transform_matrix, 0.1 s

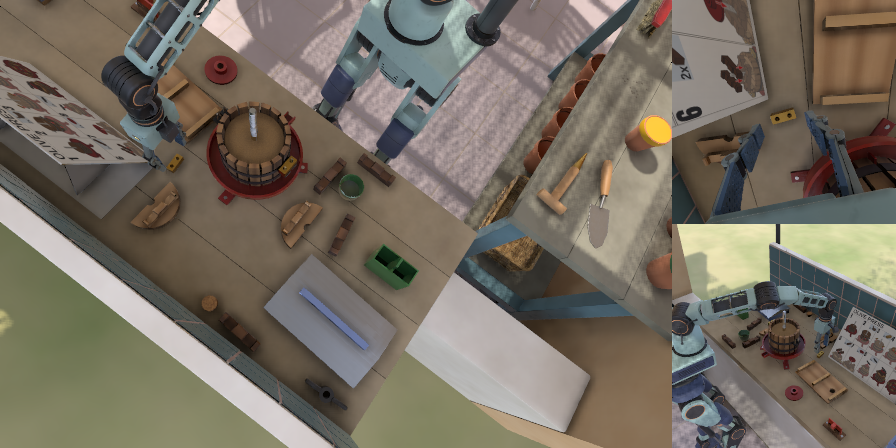R 639 -207 75, 0 0 -100, -97 -22 0, 68. Base. Camera 774 256 1019, -29 -6 -96, -67 73 16
matrix: 0.223 -0.975 -0.002 0.639 -0.975 -0.223 0.005 -0.207 -0.005 0.001 -1.000 0.075; gripper: 0.068
base: 0.000 0.000 0.000

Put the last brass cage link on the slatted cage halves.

matrix: 0.240 -0.971 -0.002 0.640 -0.971 -0.240 0.004 -0.206 -0.005 0.001 -1.000 0.044
